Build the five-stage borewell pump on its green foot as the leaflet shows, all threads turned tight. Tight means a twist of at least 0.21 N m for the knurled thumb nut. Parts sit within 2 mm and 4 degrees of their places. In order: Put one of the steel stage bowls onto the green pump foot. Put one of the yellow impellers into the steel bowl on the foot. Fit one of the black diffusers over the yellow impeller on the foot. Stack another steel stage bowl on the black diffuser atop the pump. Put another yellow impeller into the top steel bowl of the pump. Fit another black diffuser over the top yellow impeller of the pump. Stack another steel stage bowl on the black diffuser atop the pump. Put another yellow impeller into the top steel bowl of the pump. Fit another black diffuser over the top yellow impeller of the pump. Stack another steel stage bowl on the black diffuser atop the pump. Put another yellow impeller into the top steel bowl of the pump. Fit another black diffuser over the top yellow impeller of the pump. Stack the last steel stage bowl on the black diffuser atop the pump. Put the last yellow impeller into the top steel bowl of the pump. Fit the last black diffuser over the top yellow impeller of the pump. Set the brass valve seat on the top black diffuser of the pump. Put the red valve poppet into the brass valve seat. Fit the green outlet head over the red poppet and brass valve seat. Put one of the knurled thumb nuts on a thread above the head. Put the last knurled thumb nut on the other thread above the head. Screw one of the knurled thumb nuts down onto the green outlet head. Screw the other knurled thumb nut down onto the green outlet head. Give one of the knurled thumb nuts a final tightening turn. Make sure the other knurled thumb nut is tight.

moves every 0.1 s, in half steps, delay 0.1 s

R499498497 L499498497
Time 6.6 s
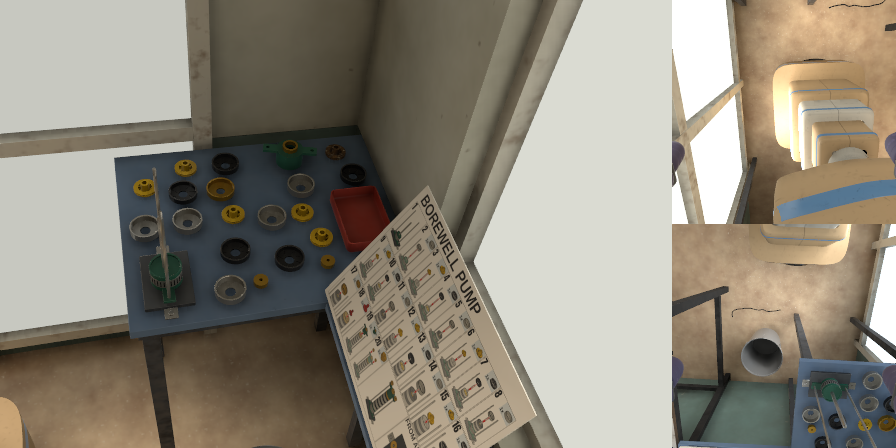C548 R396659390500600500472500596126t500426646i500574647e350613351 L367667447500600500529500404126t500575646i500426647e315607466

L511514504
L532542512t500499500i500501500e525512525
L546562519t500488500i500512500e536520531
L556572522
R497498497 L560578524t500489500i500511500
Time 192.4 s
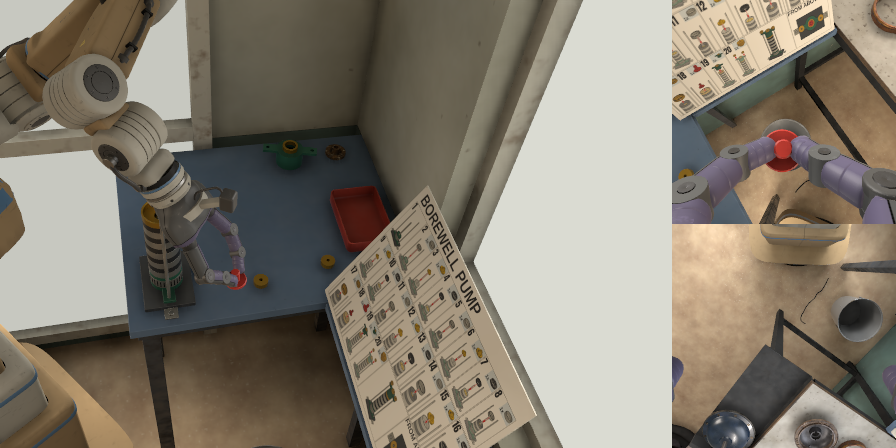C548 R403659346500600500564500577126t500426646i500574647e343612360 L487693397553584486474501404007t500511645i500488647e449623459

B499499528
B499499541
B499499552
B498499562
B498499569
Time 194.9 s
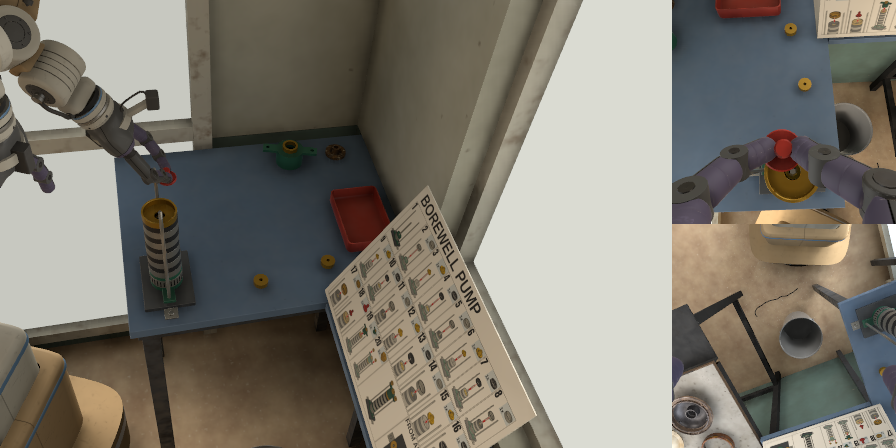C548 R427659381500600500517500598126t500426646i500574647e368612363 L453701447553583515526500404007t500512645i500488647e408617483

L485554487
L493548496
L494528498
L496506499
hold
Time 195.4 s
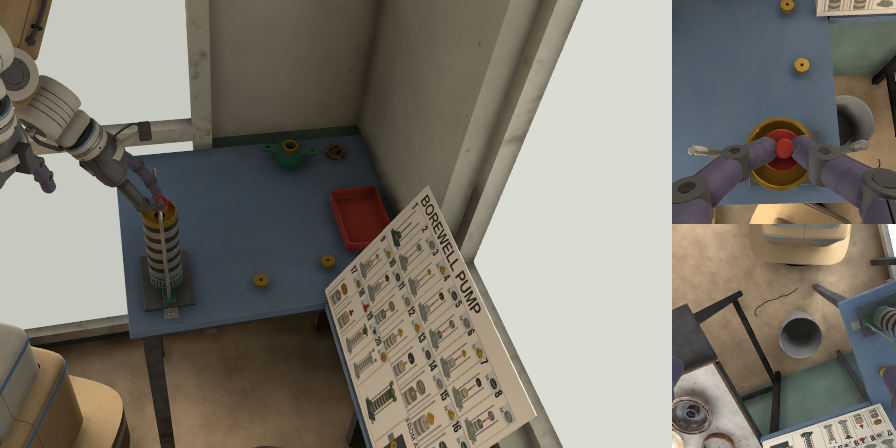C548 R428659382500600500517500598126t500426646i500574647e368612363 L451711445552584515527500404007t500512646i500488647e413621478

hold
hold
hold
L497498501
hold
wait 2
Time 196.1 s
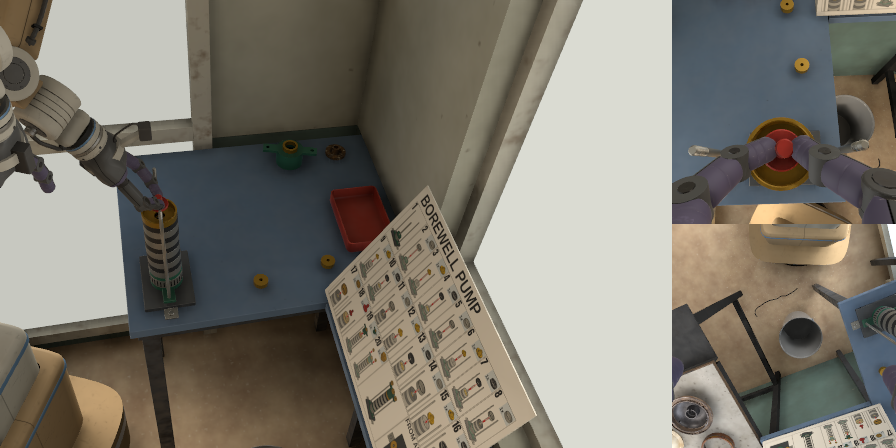C548 R428659382500600500517500598126t500426646i500574647e368612363 L451712446552584515527500404007t500512646i500488647e413621478

L499500502492500510500
L501504504486500517500
L499516504490500511500
L497524501496500505500
L497520497
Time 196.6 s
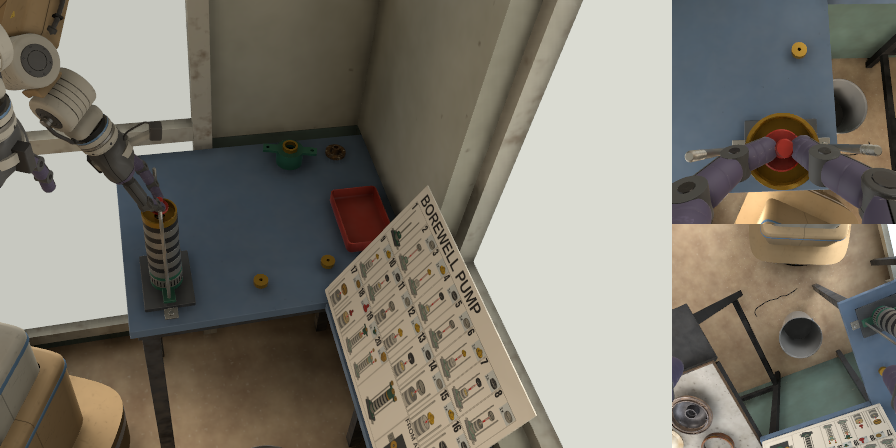C548 R428659382500600500517500598126t500426646i500574647e368612363 L451715446545589509527496404007t500512646i500488647e417624485

L497512497
hold
hold
hold
L497496501t500496498i500507497
Lt500501500i500501500
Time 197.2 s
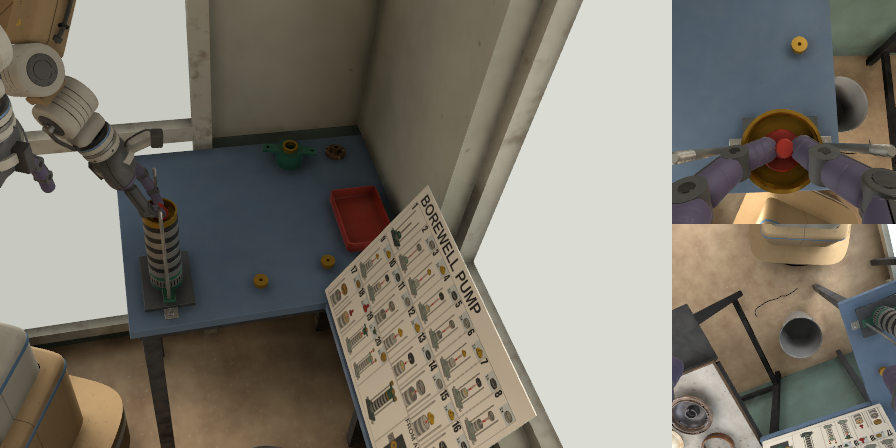C548 R428659382500600500517500598126t500426646i500574647e368612363 L451717446545589509527496404007t500512646i500488647e418625484

Lt500502500i500498500
Lt500503500i500497500
hold
hold
hold
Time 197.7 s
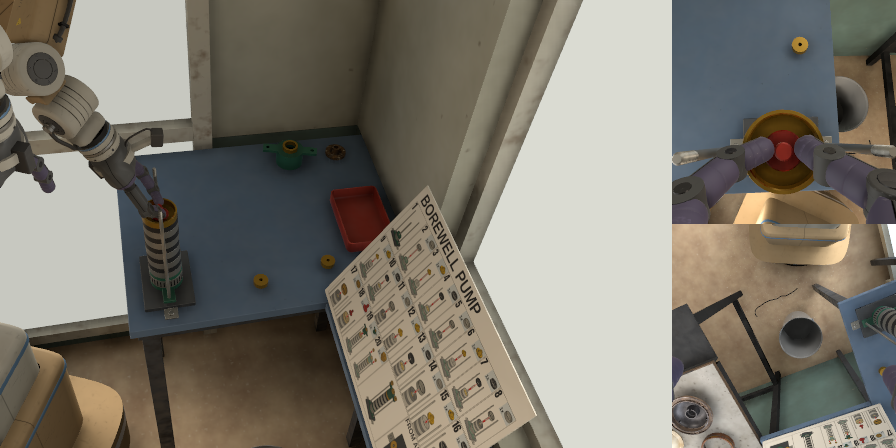C548 R428659382500600500517500598126t500426646i500574647e368612363 L451717447545589509527496404014t500516646i500485647e418625485

L496478499504500501500e487486494
L494458498508500502500e476476490
L485446499506494502500
L478440503504490501500
L484442516501490503500
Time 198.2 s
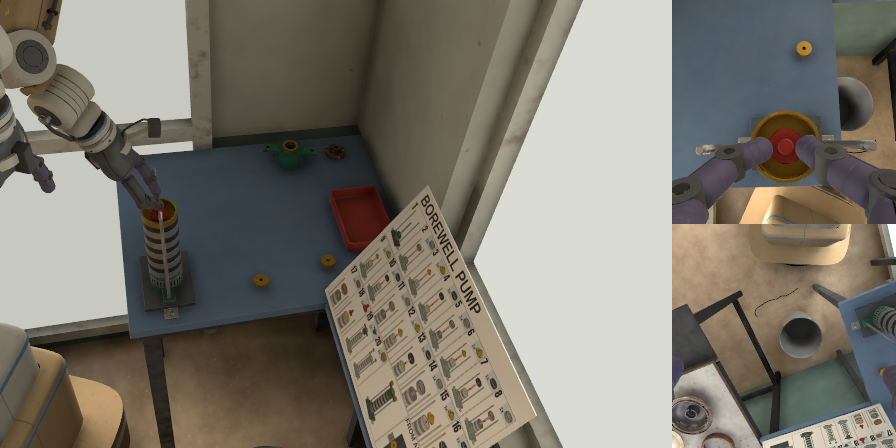C548 R428659382500600500517500598126t500426646i500574647e368612363 L449708447543589513529500404014t500516646i500485647e411619484

L500454532499490502500t500506500i500494500
L524474554499486502500t500517500i500482500
L542492571499484502500t500524500i500475500
L548516577499484502500t500519500
L547534574499484502500e522530541
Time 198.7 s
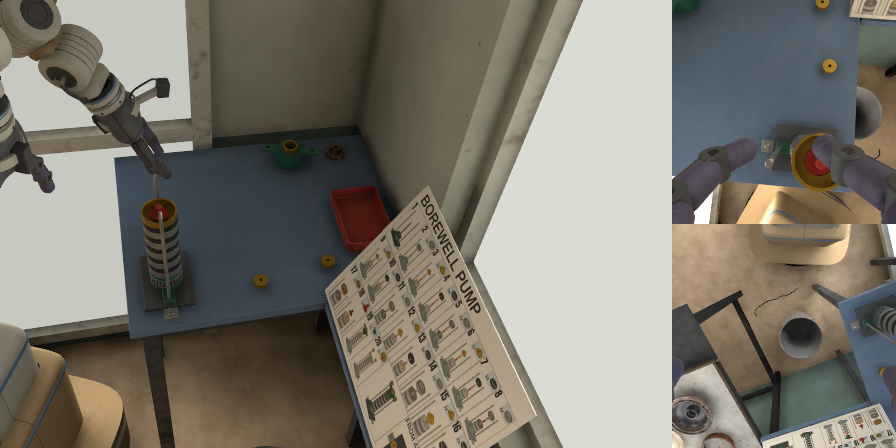C548 R428659382500600500517500598126t500426646i500574647e368612363 L455701460539590517541500409052t500535646i500466647e411621497

L546546572499484502500
L545552569500484500500
L543560567500482500500
L542564564500482500500
L541566562500484500500
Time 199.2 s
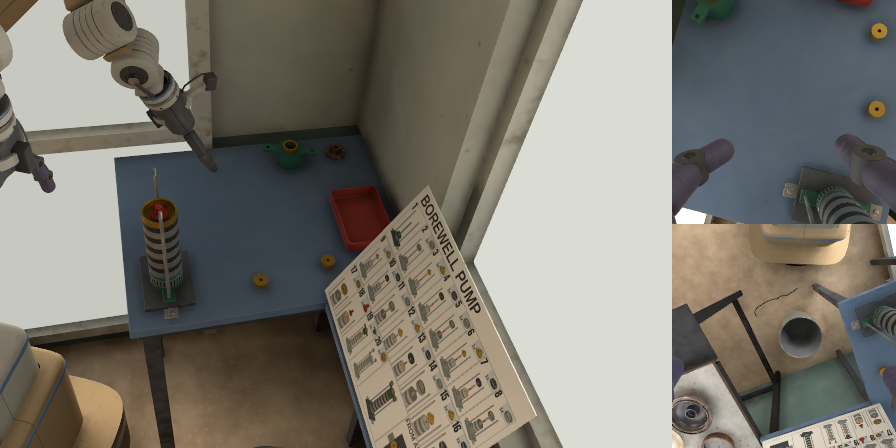C548 R428659382500600500517500598126t500426646i500574647e368612363 L467716480533592522555500416066t500541646i500459647e418632506

L541568560500484500500
L540566559500484500500
L541566562498484499500e527562521
L541562562498484499500e524568525
L541560566498486499500e523576526
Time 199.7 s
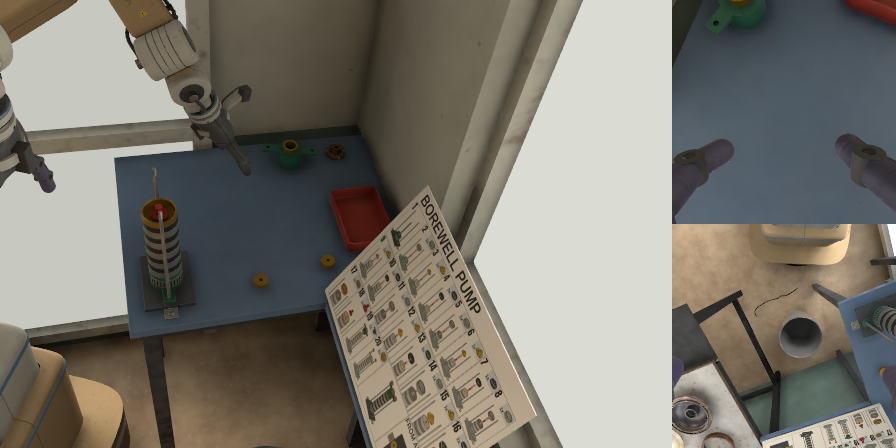C548 R428659382500600500517500598126t500426646i500574647e368612363 L479735497527593526567501426066t500542646i500459647e425648512

L545554569501492498500e517572525
L544546571e510564522
L547532576e504558520
L549518581e505548510
L548514579e513542494
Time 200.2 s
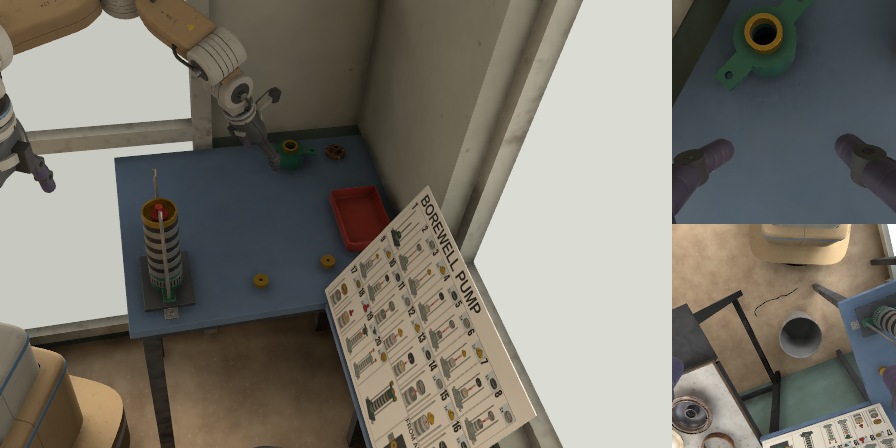C548 R428659382500600500517500598126t500426646i500574647e368612363 L492748518525593527571501429066t500542646i500459647e428664517

L547516570
L539518553
L531516533
L516508516
hold
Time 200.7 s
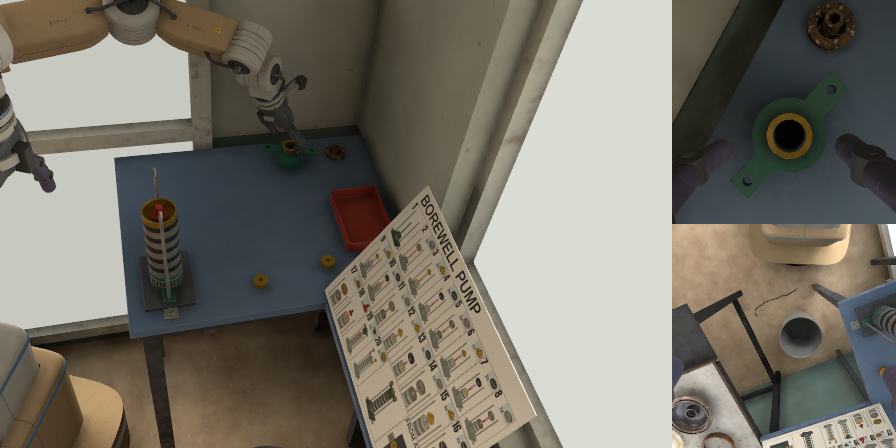C548 R428659382500600500517500598126t500426646i500574647e368612363 L503753533526593527571501429066t500542646i500459647e432672511

hold
hold
hold
hold
hold
L495494496
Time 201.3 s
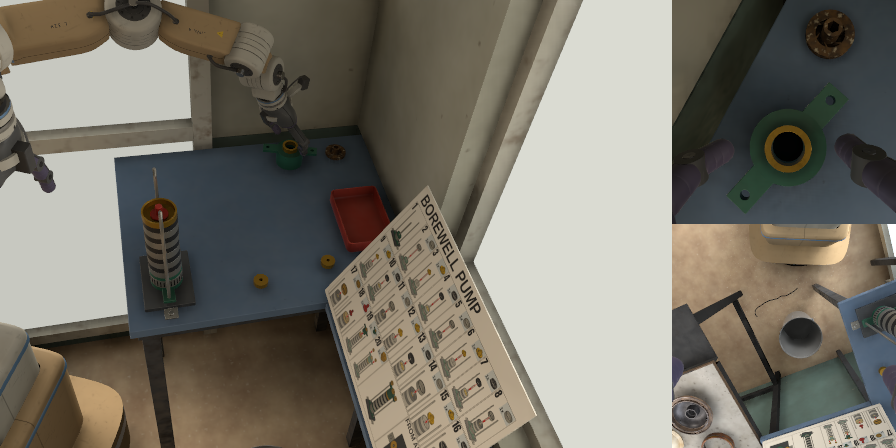C548 R428659382500600500517500598126t500426646i500574647e368612363 L503753533526593527571500429066t500542646i500459647e432672511

hold
hold
hold
L497496495
L498500493
L497522495
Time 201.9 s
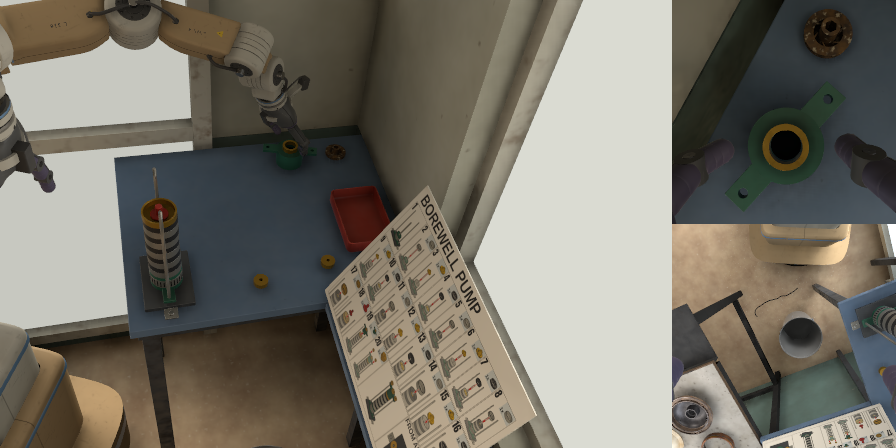C548 R428659382500600500517500598126t500426646i500574647e368612363 L503753532526593527571500429066t500542646i500459647e433672511

L496540499498498499500t500495500i500505500
L496534501
L496516499t500495500i500505500
L495504496t500495500i500505500
Lt500495500i500505500
